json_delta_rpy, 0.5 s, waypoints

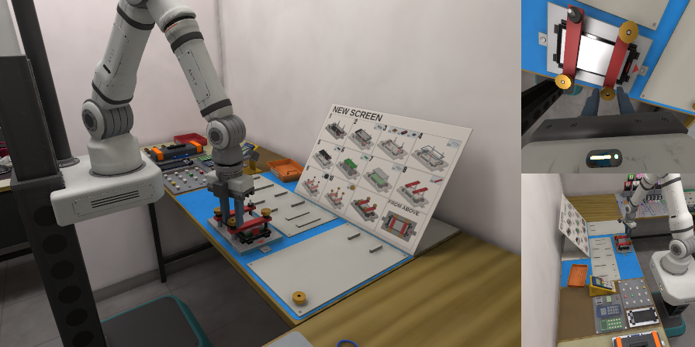R 243 -400 893, 1 0 -100, 37 -93 0, 31. Base. Camera -90 -1068 1305, 49 79 -37, 84 -54 -3

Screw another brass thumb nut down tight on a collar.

{"arm": {"position": {"x": -0.1, "y": -0.2, "z": -0.5}, "rotation": {"roll": -0.2, "pitch": 0.1, "yaw": 66.5}}, "base": {"forward": 0.1, "left": 0.0, "turn_left": 0.0}}
